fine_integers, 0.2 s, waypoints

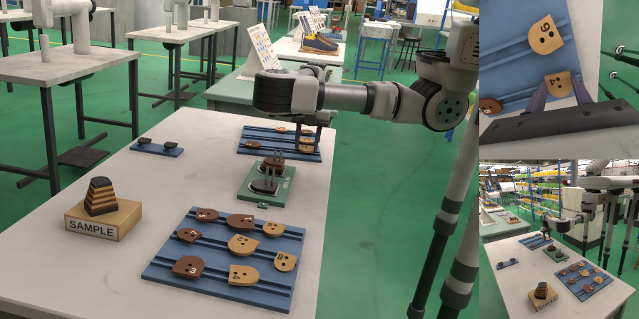R 547 -223 35, -1 -1 -100, -98 -18 1, 47. Base. Camera 345 1025 494, 29 -87 -39, -93 -35 8
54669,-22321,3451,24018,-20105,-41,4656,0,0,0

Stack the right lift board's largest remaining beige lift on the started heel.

54695,-22123,5551,23119,-21134,-48,3765,4,-22,-7
